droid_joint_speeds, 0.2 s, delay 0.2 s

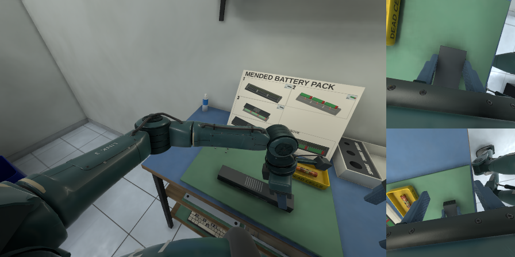R joints 123 80 -113 132 -80 93 -24, 317 -309 146, 0 0 -100, -97 25 0, 85. L joints 76 -3 -86 81 83 -72 159, 382 -180 40, -9 -36 -93, -97 24 0, 47. Torso joints 327. Base. Camera 112 23 466, 75 21 -63, 27 -96 0

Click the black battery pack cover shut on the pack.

[0.00, 0.00, 0.00, 0.00, 0.00, 0.00, 0.00, 0.23, 0.00, 0.00, 0.01, 0.00, 0.00, 0.00, 0.00, 0.48, 0.000, 0.000, 0.000, 0.00]
